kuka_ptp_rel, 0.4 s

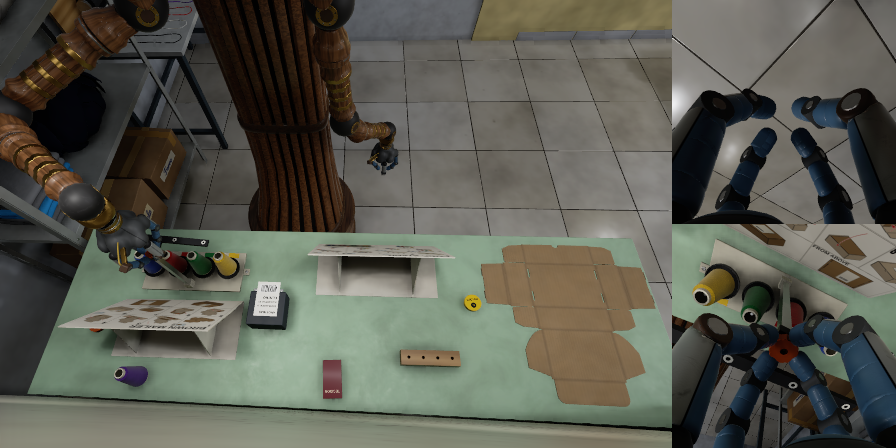R joints 58 76 -94 114 76 -92 165, 608 -267 1062, 0 1 -100, -33 -94 0, 22, tips 0 -21 176, 21 0 176, 0 21 176, -21 -1 176. L joints 88 0 54 50 0 -50 -52, -178 442 425, 0 0 -100, 0 -100 0, 30, tips 0 24 178, 25 0 179, 0 -25 179, -25 0 179. Torso joints 476. Base. Camera 973 334 1975, -46 -7 -89, -6 100 -5

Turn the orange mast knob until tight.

R: GRIP(26.4)
R: SET_thumb({thumb_x 0.0, thumb_y -16.5, thumb_z 8.5})
R: SET_index({index_x 23.3, index_y 1.8, index_z 12.8})
R: SET_middle({middle_x -1.9, middle_y 24.0, middle_z 12.5})
R: SET_ring({ring_x -24.2, ring_y -2.1, ring_z 13.5})
L: GRIP(30.2)
